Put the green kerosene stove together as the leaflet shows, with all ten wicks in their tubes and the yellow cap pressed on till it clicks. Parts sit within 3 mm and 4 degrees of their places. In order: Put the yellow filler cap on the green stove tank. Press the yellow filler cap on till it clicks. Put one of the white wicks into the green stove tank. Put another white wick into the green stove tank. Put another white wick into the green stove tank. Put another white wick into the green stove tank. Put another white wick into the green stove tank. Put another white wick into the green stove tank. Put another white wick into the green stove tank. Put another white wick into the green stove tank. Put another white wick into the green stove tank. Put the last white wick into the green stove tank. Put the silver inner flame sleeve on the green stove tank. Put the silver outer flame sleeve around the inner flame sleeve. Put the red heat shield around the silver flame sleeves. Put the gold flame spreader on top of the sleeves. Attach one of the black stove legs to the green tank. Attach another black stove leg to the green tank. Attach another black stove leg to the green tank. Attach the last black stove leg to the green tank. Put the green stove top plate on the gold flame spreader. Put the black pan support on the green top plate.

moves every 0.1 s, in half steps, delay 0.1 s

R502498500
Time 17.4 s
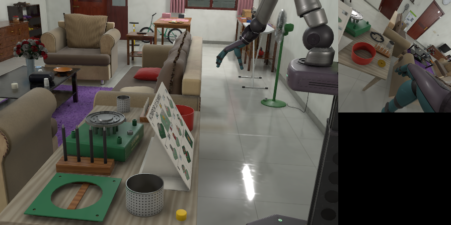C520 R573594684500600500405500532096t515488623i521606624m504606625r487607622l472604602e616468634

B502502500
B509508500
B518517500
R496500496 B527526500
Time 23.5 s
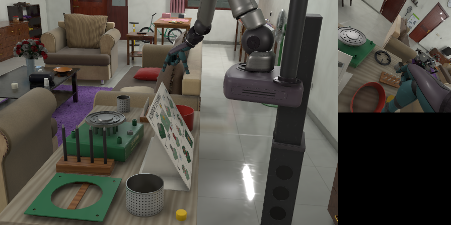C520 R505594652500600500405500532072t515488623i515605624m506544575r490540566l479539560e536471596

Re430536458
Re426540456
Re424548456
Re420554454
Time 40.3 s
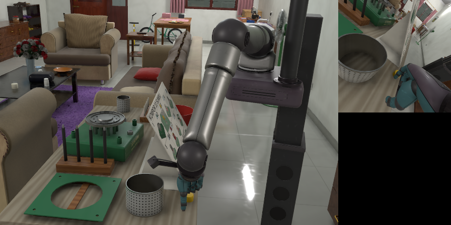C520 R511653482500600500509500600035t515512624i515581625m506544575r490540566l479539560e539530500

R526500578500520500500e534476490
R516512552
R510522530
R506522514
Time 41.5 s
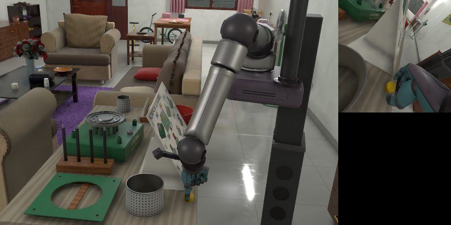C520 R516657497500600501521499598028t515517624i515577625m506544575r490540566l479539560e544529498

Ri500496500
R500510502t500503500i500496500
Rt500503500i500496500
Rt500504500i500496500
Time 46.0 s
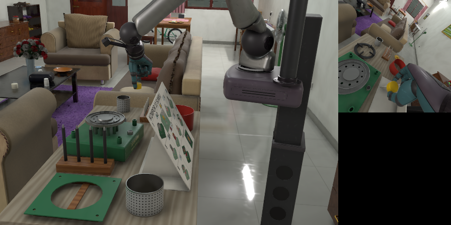C520 R465593581500600501522499598016t515525624i515568626m506545564r490542558l479541553e528482543

R476648524t500510498i501489497r500501499
R486652516t500512498i501488497
R492648510t501513497i502487496m500500499r500501499l500500499
R498640506t501514496i502487496r500500499e440602496
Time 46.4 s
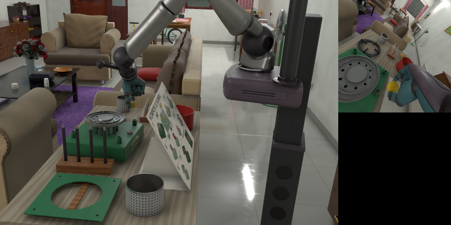C520 R459618586500600501522499598016t515525624i515567625m506545564r490543557l478542552e511502540

R502614504e454584500
R504584502e468564500
R502550502e482540498
Rt501509498i501491498
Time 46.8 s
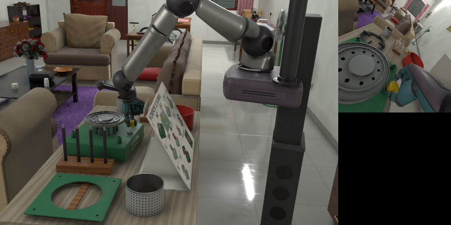C520 R459635586500600501522499598015t515526624i515567625m506545563r490543556l478542551e505513540

Rt501505499i501495499
Rm500500501r500500501l501500501
hold
Rm500500502
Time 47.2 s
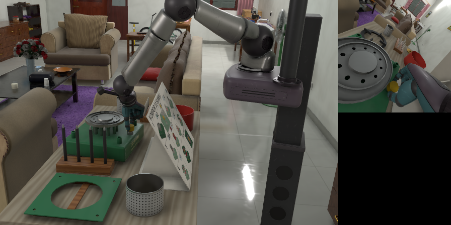C520 R459637586500600501522500598016t515525624i516568625m506545563r490543557l478542551e505514540

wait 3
R504498500
hold
hold
R504498500
hold
hold
R502502502500500502500
R500506502502500502500
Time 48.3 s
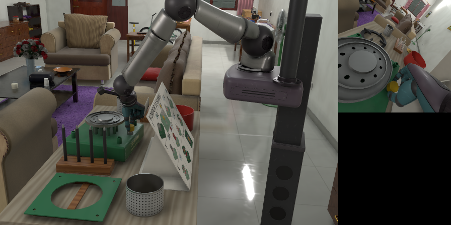C520 R459637586499600501522500598016t515525624i516568625m506545565r490543557l478542552e505514540

R500514502
R500518502
R502520502
R502518500
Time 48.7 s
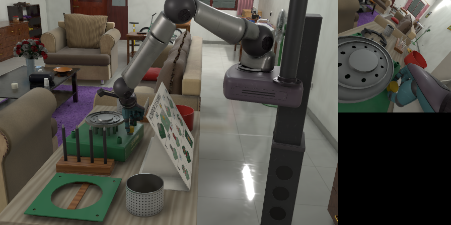C520 R459640586499600501522499598016t515525624i516568625m506545565r490543557l478542552e504516539

R504514500
hold
hold
hold
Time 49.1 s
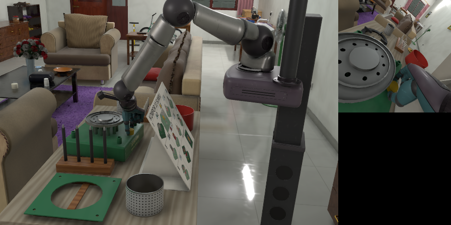C520 R459642586499600502522499598016t516525624i516568625m506545565r490543557l478542552e504518539

hold
R502498502t500503500i500497500
Rt500499500i500499500
Rt500498500i500502500
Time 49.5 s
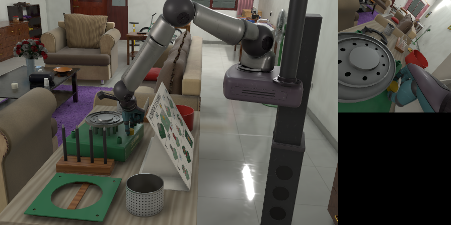C520 R459642586499600502522499598017t516525624i515568626m506545565r490543557l478542552e504518539

Rt500496500i500504500
Rt500494500i500506500m500499502r500500502l500499502
Rt500496500i500505500m500499505r500498504l500498503
Rm500500506r500500504l500499502
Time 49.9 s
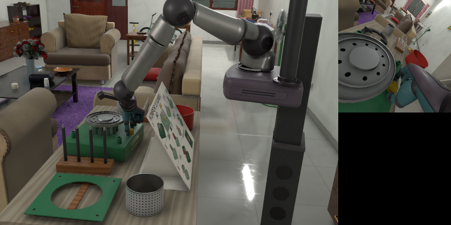C520 R459642586499600501522499598025t516519624i515574626m506544567r490542559l478540554e504518539

Rm500500506r500498505l501498503
Rm500500504r500499504l501498503
Rr500498504
R502492500m500500501r500500502l500500502
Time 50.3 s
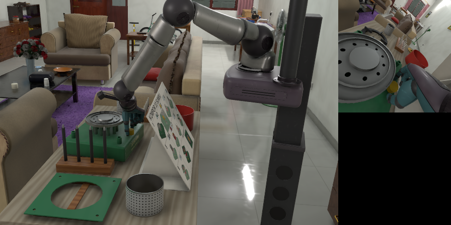C520 R459642586499600501522499598026t516519624i515575626m506544573r490541564l479538557e504518539

R502482500m500500501
R502472500
R504466502l500501501
R504470502
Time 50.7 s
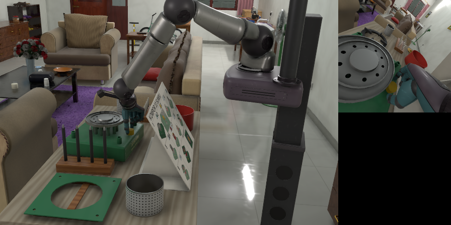C520 R459639586499600501522499598026t516519624i515575626m506544574r490541566l479538558e504517539

hold
hold
hold
hold
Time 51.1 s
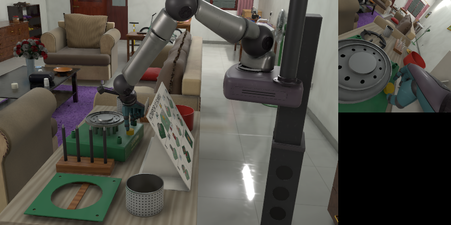C520 R459636586499600502522499598026t516519624i515575626m506544574r490541566l478539559e505514539

Rt500505500i500494500
Rt500511500i500488500
Rt499511500i500487500
Rt499510500i500489500
hold
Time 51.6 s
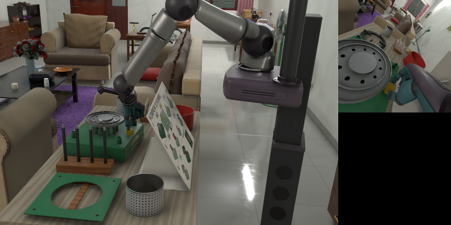C520 R459636586499600501522499598009t515529624i515563626m506544574r490541566l478539559e505514539

Rt500502500
Rt500503500
Rt501503499i501494498
Rt500502500i500499500
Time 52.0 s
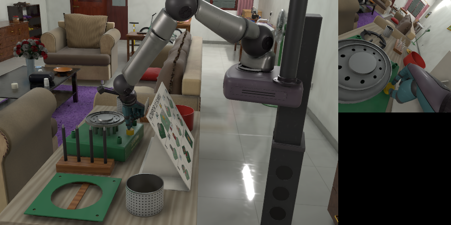C520 R459636586499600501522499598001t515534624i516558625m506544574r490541566l478539559e505514539

Ri500501500
hold
hold
hold
hold
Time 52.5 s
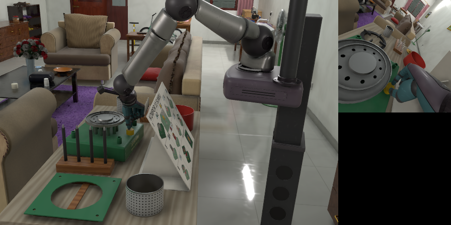C520 R459636586499600501522499598001t515535624i516558625m506544574r490541566l478539559e505514539

hold
R502498500498500500500
R504500500
R504504500
R504510502498500498500
R504512502
R504514502
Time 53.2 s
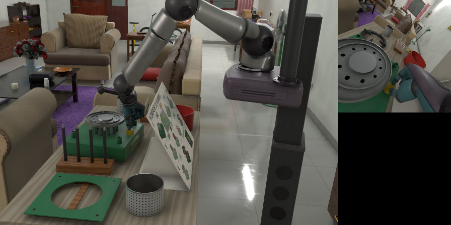C520 R459637586499600500522500598001t515535624i516558625m506544574r490541566l478539559e505515540

R504514502
R504518500
R504522500t500501500
R504526500
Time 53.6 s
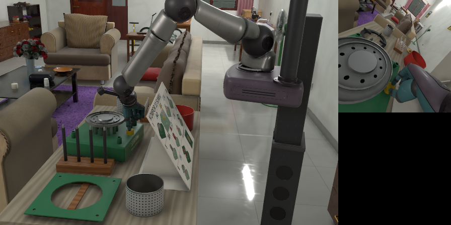C520 R459638587500600501522499598002t515534625i516557625m506544574r490541566l478539559e504515540

Rt501502500
hold
Rt500504499i499503501
R504522498t501504499i499503502
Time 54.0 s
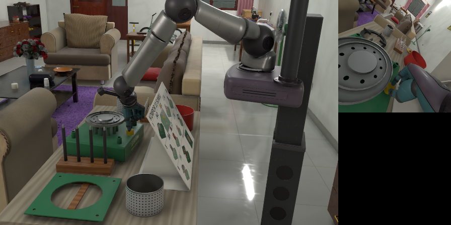C520 R459638587499600501522499598002t515533625i516557625m506544574r490541566l478539559e504516539

R504514498t501505499i499504502
R504506498
R504496498t501505499
R504484498t501505499i499505501
R504476500
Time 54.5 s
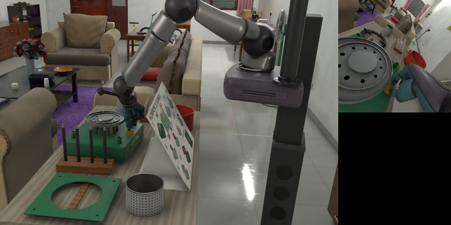C520 R459638587500600501522499598000t515536624i516557626m506544574r490541566l478539559e505515539

R502472502t500499500i500502500
R502476502t499497500i500498499
hold
hold
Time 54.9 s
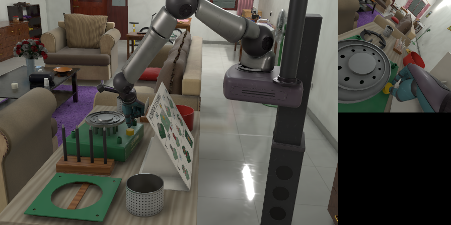C520 R459634586500600500522500598000t515536624i516559626m506544574r490541566l478539559e506512540

hold
hold
R504488510500502500500t500494500i499506500
R504480522500504500500
R508480552500510502500
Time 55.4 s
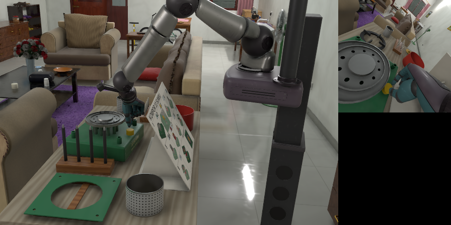C520 R459634587500600500522500598003t515534624i516560625m506544574r490541566l478539559e506512540

R512488580500514502500
R516496610500518500500
R518502628500522500500
R520504638500524500500e466510586
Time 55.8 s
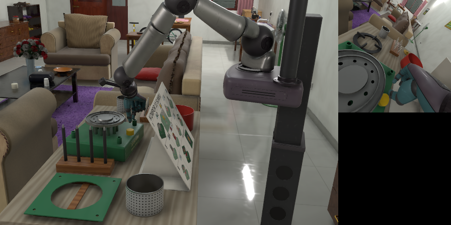C520 R460632599500600500529500596009t515530624i515564625m506544574r490541566l478539559e503511548

R522506640500524500500
R522506642500524500500
R524506642500524500500
R524506644500526500500
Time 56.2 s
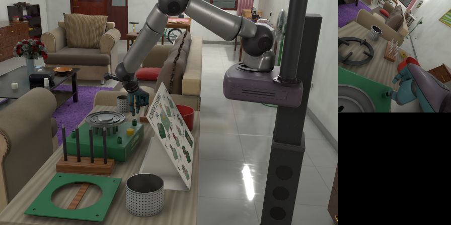C520 R463633620500600500541500591009t515530624i515564625m506544574r490541566l478539559e498513562

R522506644500526502500
R522504644500526502500
R522506644500524500500
R522504640500524500500
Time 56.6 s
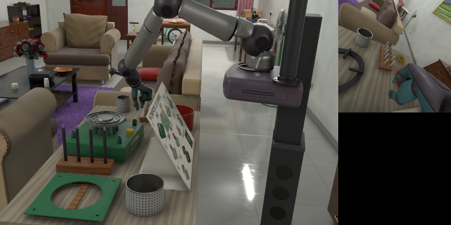C520 R465634642500600500554500584009t515530624i515564625m506544574r490541566l478539559e495517577

R522506634500524500500
R518508616500520500500
R516512592500516500500
R512520560
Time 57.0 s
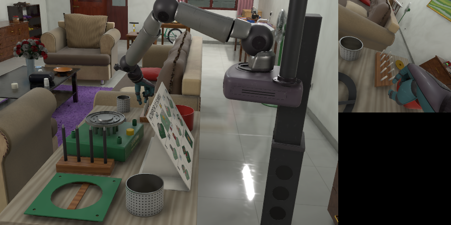C520 R467635661500600500563500578009t515530624i515564625m506544574r490541566l478539559e494522588

R508526534
R504522514
hold
hold
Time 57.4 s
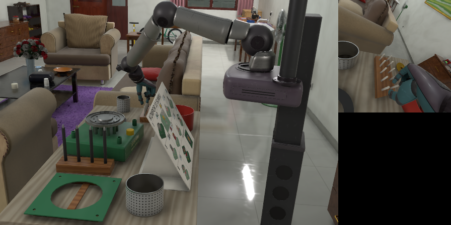C520 R469638668500600500566500575009t515530624i515564625m506544574r490541566l479539559e494527595

hold
hold
R502512502t500504500i500495500
R500522502502500502500
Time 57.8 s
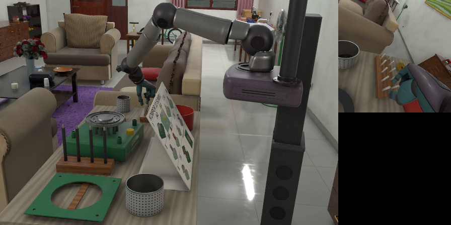C520 R468639668500600500566500575009t515530624i515564625m506544574r490541566l479539559e494527595

R500532502i501495500
R502532500t500503500i501494500
R502524500t500503500
Ri500494500
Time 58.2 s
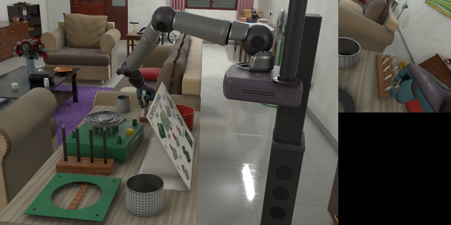C520 R468644668500600501566500575000t515535624i516556626m506544574r490541566l479539559e493531595

Rt500503501i500494500
Rt500499500i500498499
R502500500t501504499i501495498m500500499r500500499l500500499
Rt501506498i501496498m500500497r500500497l500500497
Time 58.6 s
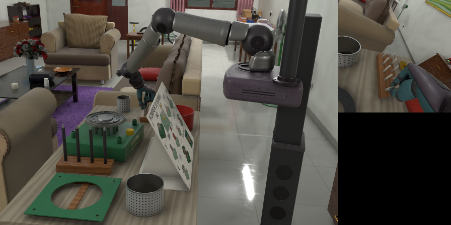C520 R468645669499600501566500575000t515534625i516552626m506544574r490541566l478539559e493532595

Rt501511498i501495499
Rm500500497r500500497
Rt501510498m500500497r500500497l501501498
Ri501492497m500500497l501501498
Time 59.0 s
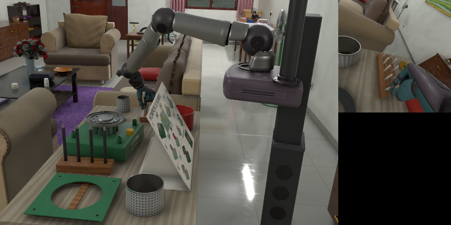C520 R468645668499600501566500575000t515537625i517554626m506544570r490541562l478539556e493532595

R502490500m500500497r500501497l501501498
R502474500m500500497l500501498
R500452500t501508497m500500497e508462500
R498430496r500501499
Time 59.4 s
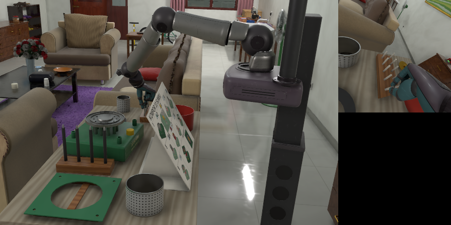C520 R468643668499600501566500575000t515537625i516553626m507544567r490541559l479541553e493531595

R490414482500494500500r500501499
R476402456500486498500l500500499
R458404428502476498500
R442416402502468498500
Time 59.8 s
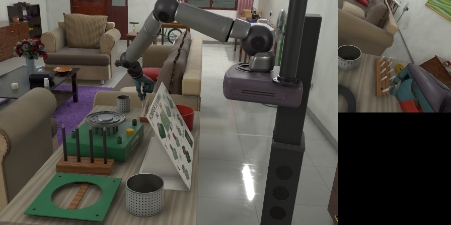C520 R465628663500600501561499579000t515537624i516553626m507544565r490542558l478541552e495518589

R432434386502462498500
R426446378502458498500
R424452376504456500500
R424454374504456500500
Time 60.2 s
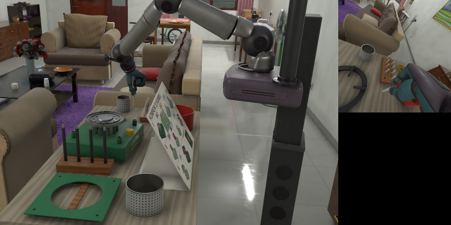C520 R456619648500600502546498589000t515537624i516553626m507544565r490542558l478541552e497512579

R424454374504456500500
R424456374502456500500
R422456374502458500500e520478440
R424456376502458500500
